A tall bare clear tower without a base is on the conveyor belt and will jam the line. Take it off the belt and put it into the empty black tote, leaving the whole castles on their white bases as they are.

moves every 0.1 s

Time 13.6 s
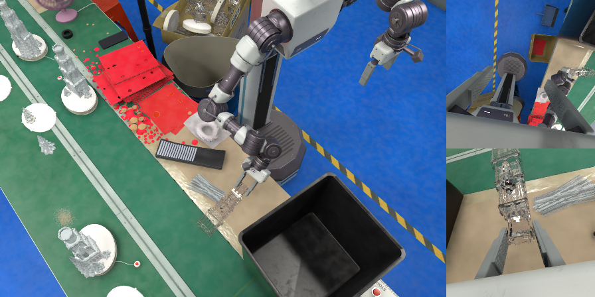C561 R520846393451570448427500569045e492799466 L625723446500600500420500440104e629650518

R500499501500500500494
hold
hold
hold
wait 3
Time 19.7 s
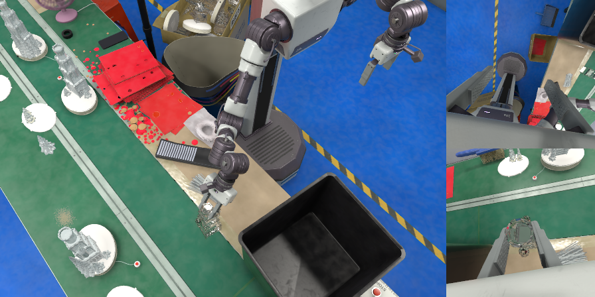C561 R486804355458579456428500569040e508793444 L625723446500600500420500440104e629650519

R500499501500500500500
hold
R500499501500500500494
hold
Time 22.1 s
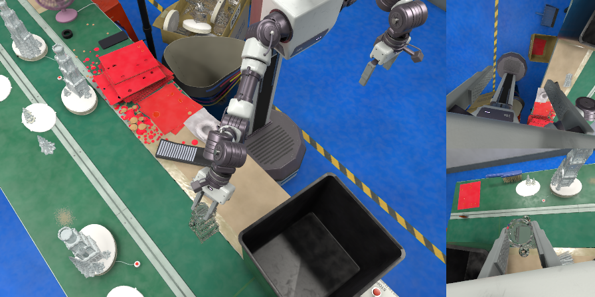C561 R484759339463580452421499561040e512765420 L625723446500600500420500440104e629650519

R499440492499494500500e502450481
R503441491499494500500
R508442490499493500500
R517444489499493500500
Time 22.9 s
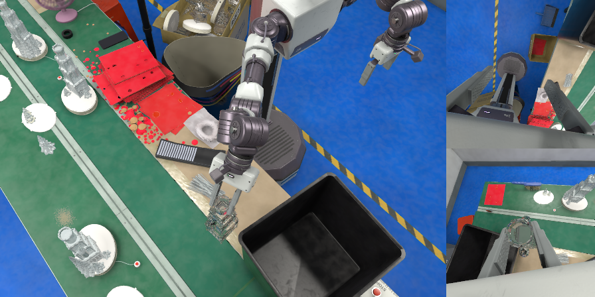C561 R499722329472580446411500546040e519727410 L625723446500600500420500440104e629650519

R557490489499493500500
R558496490500493500500
R558498490500493500500
R558498491499494500500
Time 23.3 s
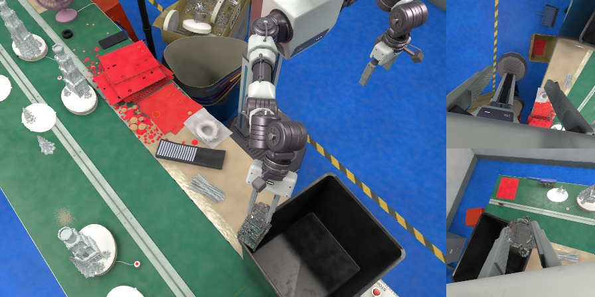C561 R523720323477580444407500537040e530723409 L625723446500600500420500440104e629650519

R558498491499494500500
R558498491500494500500
R558500491500494500500
R556506492499495500500
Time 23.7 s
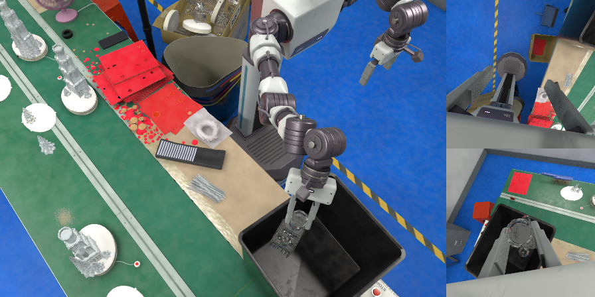C561 R551720317482579442404500528040e542717409 L625723446500600500420500440104e629650519

R554514492499496500500e526487505
R546527493500496500500
R538538495
R526549498500498500500
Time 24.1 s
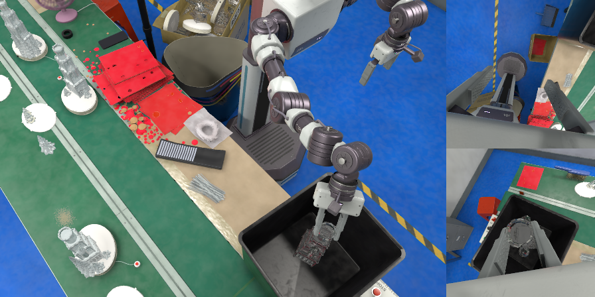C561 R569733313485579441403500524040e551717410 L625723446500600500420500440104e629650519

R515553500
R506556502
R502557503
R500556504
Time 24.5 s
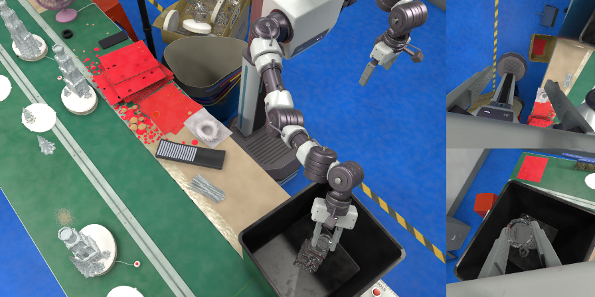C561 R572758313486579440403500524040e550737410 L625723446500600500420500440104e629650519

R500555504
R500556504
R500555503
R500551503
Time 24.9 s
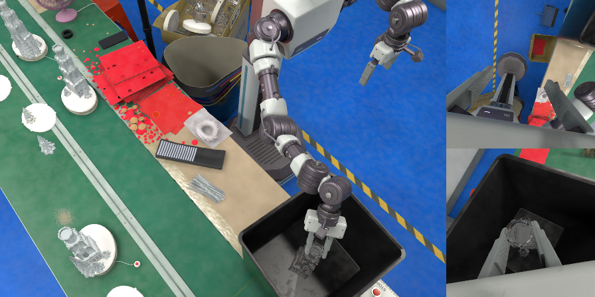C561 R572781313485579440403500524040e547752412 L625723446500600500420500440104e629650519

R499546503
R500538503
R500530503
R500521503
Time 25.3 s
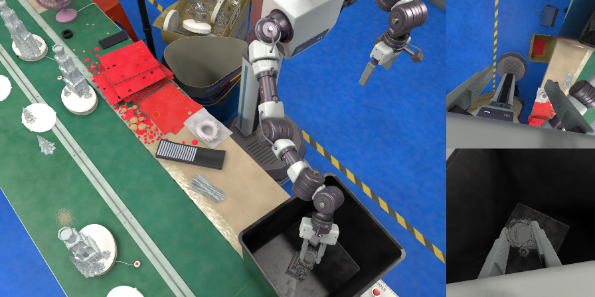C561 R572798313485579440403500524040e546760414 L625723446500600500420500440104e629650519

R500514503
R500506503
hold
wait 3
R500497503
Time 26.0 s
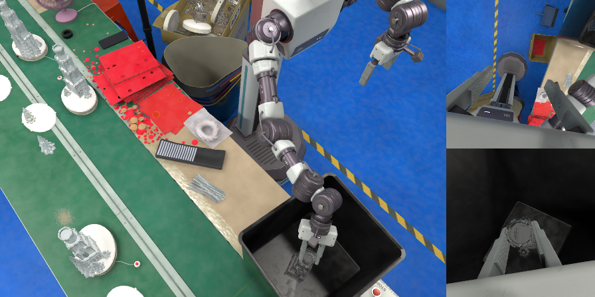C561 R572801313485579441403500524040e546761415 L625723446500600500420500440104e629650519

R500496504
hold
hold
hold
R500499502
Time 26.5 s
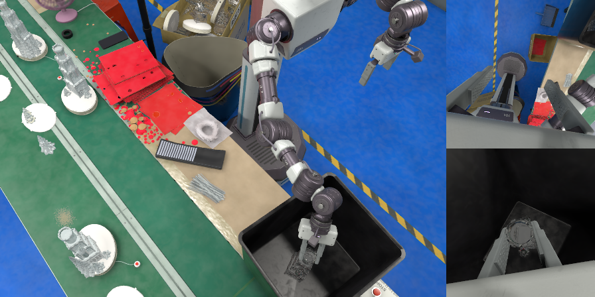C561 R572800313485579441403500524040e546761415 L625723446500600500420500440104e629650519

R500501502
R500501503
R500502503
R500502503
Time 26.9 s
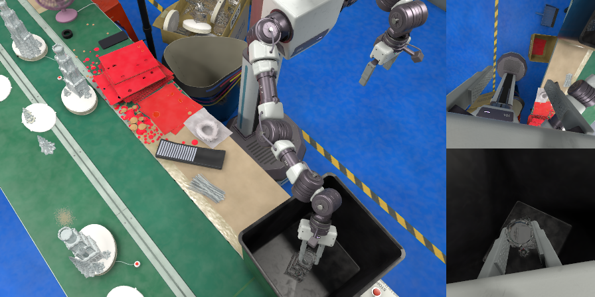C561 R572802313485579441403500524040e546762415 L625723446500600500420500440104e629650519

R500502503
R500498503
hold
hold
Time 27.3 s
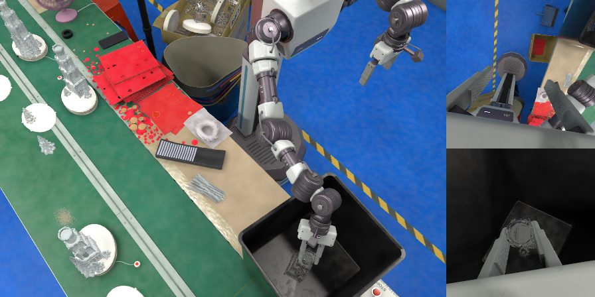C561 R572802313485579441403500524040e546762415 L625723446500600500420500440104e629650519

hold
hold
hold
R500498502500500500523
hold
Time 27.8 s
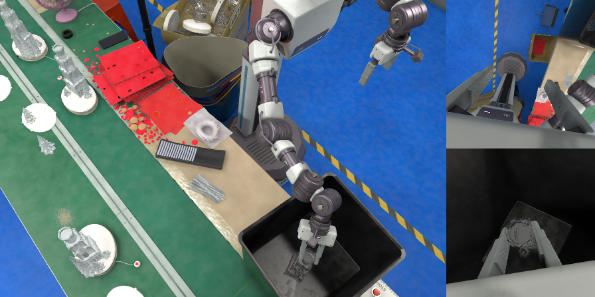C561 R572802313485579441403500524042e546762415 L625723446500600500420500440104e629650519

hold
hold
hold
hold
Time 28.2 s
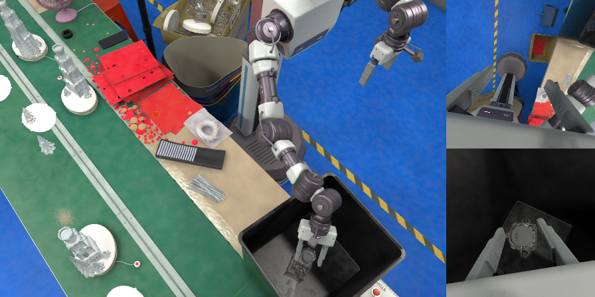C561 R572802313485579441403500524063e546762415 L625723446500600500420500440104e629650519

R500498503500500500526
R500493504
R500487504
R501477505
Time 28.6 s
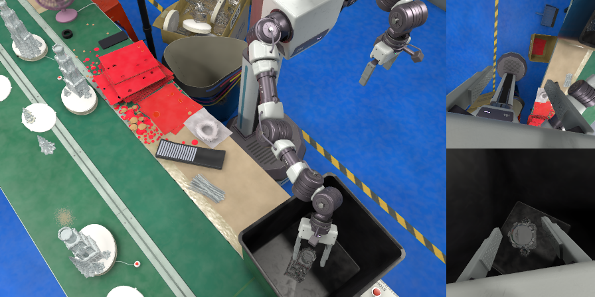C561 R572799314485579441403500524084e546762415 L625723446500600500420500440104e629650519

R501467507
R501459508
R501454509
R502455508
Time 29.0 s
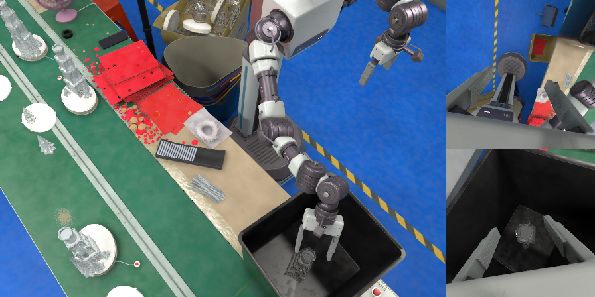C561 R572782316486579441403500524089e546759414 L625723446500600500420500440104e629650519

R502460508
R502469506
R501478505
R500487503
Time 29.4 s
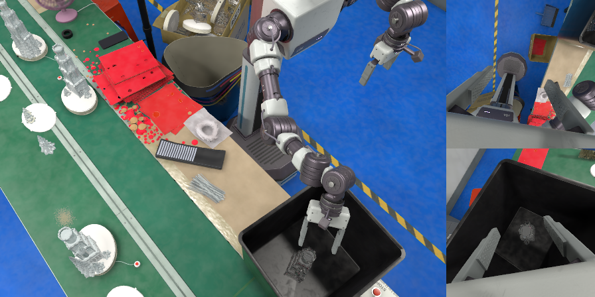C561 R573771318485579441403500524089e548754413 L625723446500600500420500440104e629650519

R500494503
hold
hold
hold
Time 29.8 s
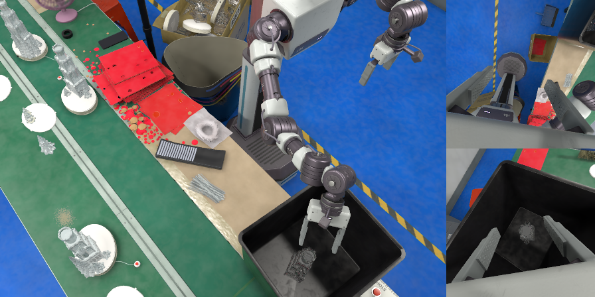C561 R573770318485579441403500524089e549753413 L625723446500600500420500440104e629650519

hold
hold
R500499502
hold
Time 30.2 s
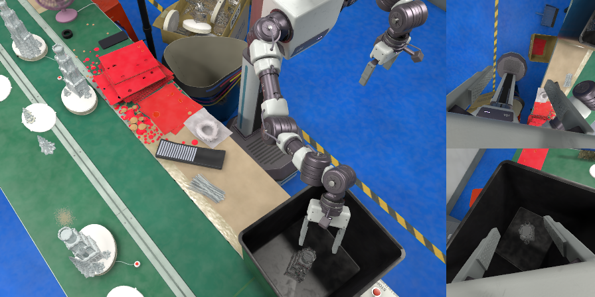C561 R573770318485579441403500524089e549753413 L625723446500600500420500440104e629650519

R500499502
R500499502
hold
hold
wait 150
done
